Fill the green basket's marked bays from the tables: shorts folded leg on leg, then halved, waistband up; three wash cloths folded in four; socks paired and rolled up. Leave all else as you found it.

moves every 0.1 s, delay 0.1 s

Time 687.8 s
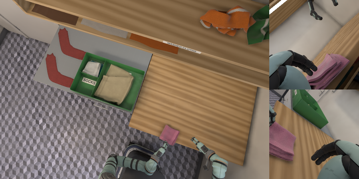C577 R603791216490598514442482580054t513506604i517573605m504573605e625790131 L551816211534581548452559435052t512493605i518428605m503428605e454818183

R505497492500487500500 L508503503504490498500
R504498492500487500500e503496502 L508503504504491498500
R503498492500487500500e502496503 L507502505503491498500
R501498492499488500500e503495503 L506502506503491498500
R500498493499490500500e503494502 L504502505503492498500
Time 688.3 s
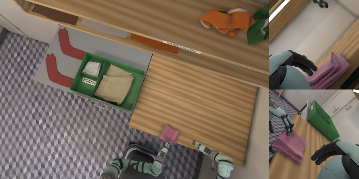C577 R605790212486598512424482562054t513506604i517573605m504573605e627786131 L556818214527576559467565431052t512493605i518428605m503428605e463818176

R500498496500494500500 L502500503
hold
L499499499500500499500
hold
L499498499500500500500
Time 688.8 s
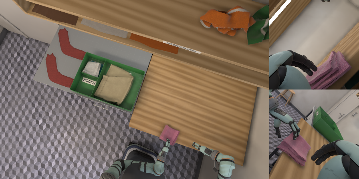C577 R606790210485598510419482556054t513506604i517573605m504573605e628785131 L557819215525574562472567431052t512493605i518428605m503428605e466818175

L499498500
hold
hold
R498498500 L498499500
R497498500 L497499500
hold
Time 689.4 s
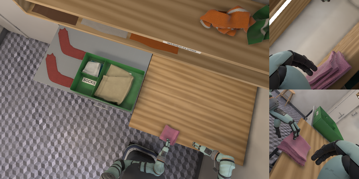C577 R606790211485598510419482556054t513506604i517573605m504573605e628785131 L557819215525574562472567431052t512493605i518428605m503428605e466818175

hold
hold
L500499501500501500500
L500500503
L500500504500502500500
L501500504e499500511
